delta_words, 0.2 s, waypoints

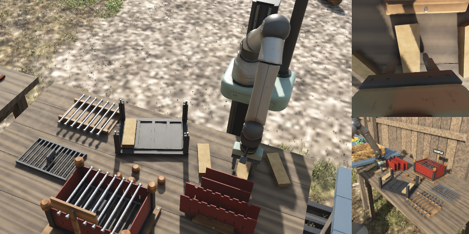R 310 1168 955, 0 100 0, -95 0 31, 68. Base. Camera 1189, 2 68 73, 100 -3 0

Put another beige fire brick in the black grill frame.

R right 0 close 40 B500500500
